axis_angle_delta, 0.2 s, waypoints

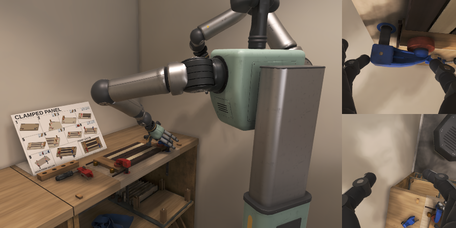R 428 -86 1254, -9 -48 -87, -66 69 -31, 69, tips 0 -44 145, 23 103 129, 0 43 147, -23 103 129. L 569 156 922, 36 -61 -71, 86 51 -1, 90, tips 0 56 146, 23 -78 145, 0 -51 147, -23 -78 145. Base. Camera -655 650 1413, 89 -39 -24, -40 -92 1

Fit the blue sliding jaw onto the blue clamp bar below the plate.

right position: 0.0 0.0 0.0; gripper: 7.0; thumb: 0.0 0.0 0.0; index: 0.0 -0.1 0.0; middle: 0.0 0.0 0.0; ring: 0.0 0.0 0.0
left position: -0.2 0.4 2.5; gripper: 9.6; thumb: 0.0 0.2 -0.1; index: 0.0 -1.8 -1.1; middle: 0.0 -0.4 0.0; ring: 0.0 -1.6 -1.0
base: 0.0 0.0 0.0
